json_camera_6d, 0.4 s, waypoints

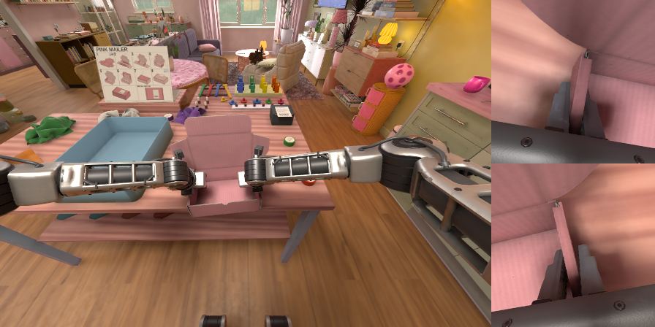R 38 69 616, 5 23 97, 99 -12 -2, 15. L -188 83 614, -5 27 96, 100 -6 7, 9. Base. Head 0 45. Camera 1318, 0 -71 -71
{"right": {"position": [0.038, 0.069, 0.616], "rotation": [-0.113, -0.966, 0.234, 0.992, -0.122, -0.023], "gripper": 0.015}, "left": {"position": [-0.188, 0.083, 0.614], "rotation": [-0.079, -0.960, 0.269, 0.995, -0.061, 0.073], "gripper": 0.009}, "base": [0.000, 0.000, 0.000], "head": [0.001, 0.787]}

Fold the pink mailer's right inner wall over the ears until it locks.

{"right": {"position": [0.042, 0.088, 0.640], "rotation": [-0.105, -0.969, 0.225, 0.991, -0.120, -0.056], "gripper": 0.010}, "left": {"position": [-0.183, 0.089, 0.616], "rotation": [-0.034, -0.972, 0.231, 0.999, -0.028, 0.030], "gripper": 0.000}, "base": [0.000, 0.000, 0.000], "head": [0.002, 0.787]}
